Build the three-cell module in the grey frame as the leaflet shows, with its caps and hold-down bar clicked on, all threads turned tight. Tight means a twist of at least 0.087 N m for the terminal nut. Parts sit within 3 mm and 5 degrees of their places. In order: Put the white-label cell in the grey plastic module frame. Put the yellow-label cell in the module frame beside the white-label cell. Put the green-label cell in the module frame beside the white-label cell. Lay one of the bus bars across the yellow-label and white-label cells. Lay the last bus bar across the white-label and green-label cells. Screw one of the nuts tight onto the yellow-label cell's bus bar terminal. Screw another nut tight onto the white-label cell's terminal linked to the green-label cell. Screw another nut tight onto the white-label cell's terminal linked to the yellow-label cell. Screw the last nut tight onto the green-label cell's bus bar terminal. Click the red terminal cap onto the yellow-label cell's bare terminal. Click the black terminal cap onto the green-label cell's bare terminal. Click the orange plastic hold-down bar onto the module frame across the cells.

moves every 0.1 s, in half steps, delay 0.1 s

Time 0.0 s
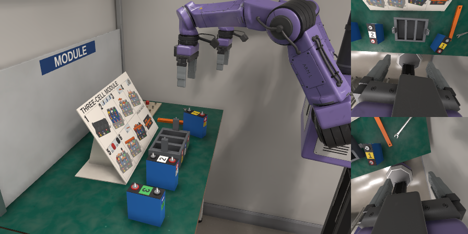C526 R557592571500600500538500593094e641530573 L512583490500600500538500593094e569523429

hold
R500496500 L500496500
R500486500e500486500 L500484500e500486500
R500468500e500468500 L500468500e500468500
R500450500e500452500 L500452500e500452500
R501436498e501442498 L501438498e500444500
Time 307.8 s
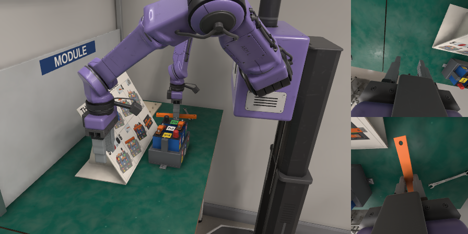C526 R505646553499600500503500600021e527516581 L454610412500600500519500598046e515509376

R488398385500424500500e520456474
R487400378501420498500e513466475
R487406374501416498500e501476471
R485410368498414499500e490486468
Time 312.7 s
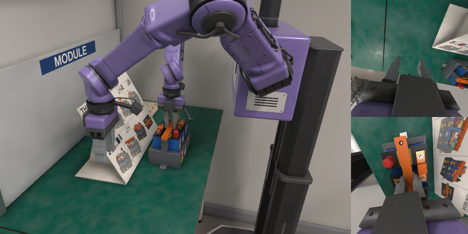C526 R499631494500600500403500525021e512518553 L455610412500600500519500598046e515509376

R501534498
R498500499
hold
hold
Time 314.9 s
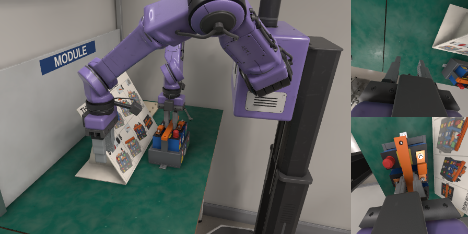C526 R499631494500600500403500525023e513518553 L454610412500600500519500598046e515509376

R503496499
R503490499501500498500
R502484501
R502472501
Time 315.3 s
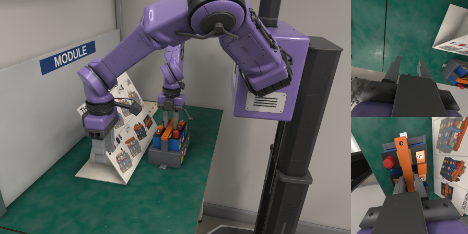C526 R499630494500600500403500525026e513517553 L454610412500600500519500598046e515509376

R500460500
R500456500
R500460500
R500474500
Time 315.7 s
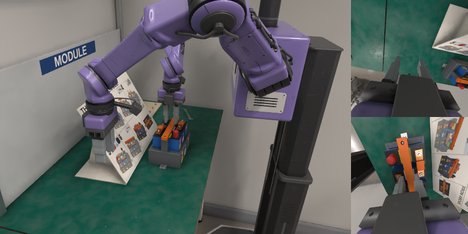C526 R499624494500600500403500525026e515514554 L454610412500600500519500598046e515509376

R500486500
hold
hold
hold
R501492503500502500540 L500500500500500500540
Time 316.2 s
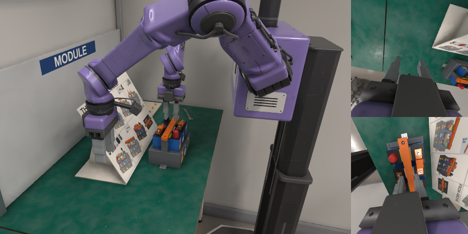C526 R499622494500600500403500525026e516513555 L454610412500600500519500598046e515509376

R503482508500502500540 L500500500500500500540
R502462517500500500540e520484531 L500500500500500500540
R502440526500500500528e531476544 L502500501500500500512
R504414536e548466559
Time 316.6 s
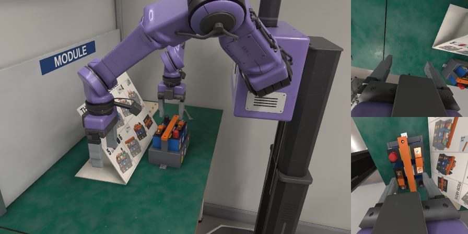C526 R499619495500600500403500526077e518511557 L454610412500600500519500598086e515509376

R505394543e564460567
R506382548e576460571
R505380550e579464569
R505390546e571472558
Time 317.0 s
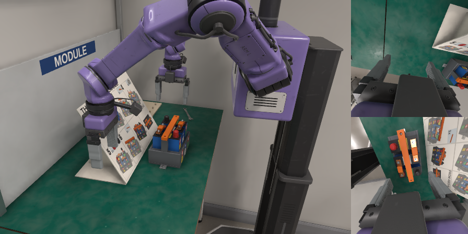C526 R499604501500600500403500526094e527505567 L455610412500600500519500598094e515509376

R505408539
R503432529
R501454519 L498500499
R502474510
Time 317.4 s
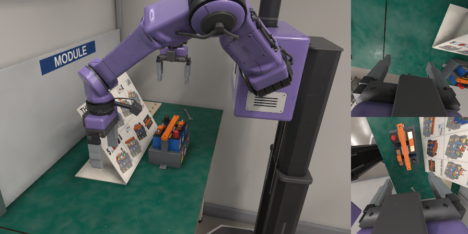C526 R500588508500600500403500526094e537501576 L455610412500600500519500598094e515509376

hold
hold
hold
hold
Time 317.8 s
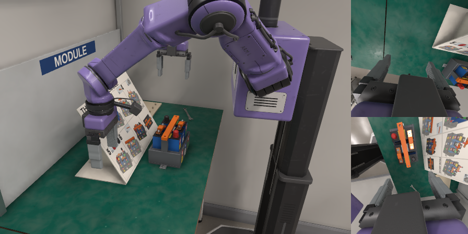C526 R500585509500600500403500526094e539501577 L454610412500600500519500598094e515509376

hold
hold
hold
hold
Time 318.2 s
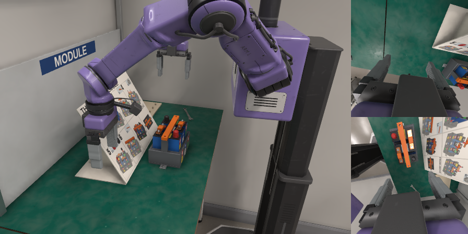C526 R500585509500600500403500526094e539501577 L454610412500600500519500598094e515509376

hold
hold
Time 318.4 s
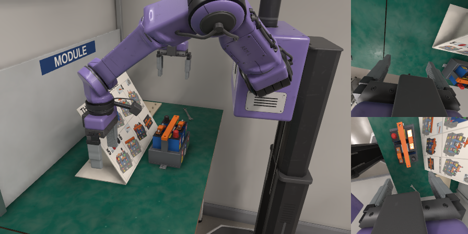C526 R500585509500600500403500526094e539501577 L454610412500600500519500598094e515509376

hold
hold
hold
R500500500
done
